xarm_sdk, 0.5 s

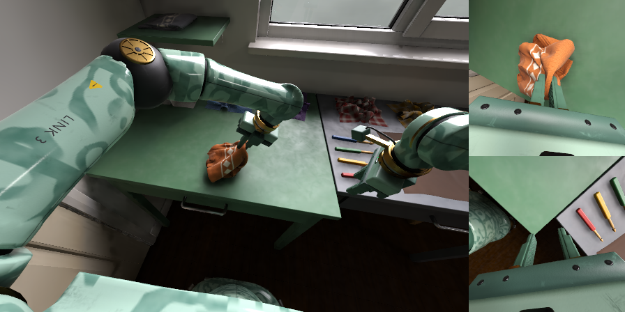R 432 -274 886, 19 0 -98, 85 -51 16, 41. L 547 33 853, 8 42 -90, -3 -90 -43, 9. Base. Head 8 52. Camera 184 10 1265, 61 8 -79, 14 -99 0
right.set_servo_cartesian([431.8, -274.5, 885.5, 170.7, -5.3, 60.0])
right.set_gripper_position(319)
left.set_servo_cartesian([547.1, 32.6, 853.2, -154.6, -3.4, -3.5])
left.set_gripper_position(71)
base.move(0.0, 0.0, 0.0)
head.move(7.9, 52.1)

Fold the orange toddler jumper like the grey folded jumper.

right.set_servo_cartesian([431.8, -274.6, 885.5, 170.8, -5.4, 60.1])
left.set_servo_cartesian([546.9, -0.3, 820.3, -151.9, -3.0, -3.3])
left.set_gripper_position(40)
base.move(-0.1, 0.0, 0.0)
head.move(7.9, 51.9)
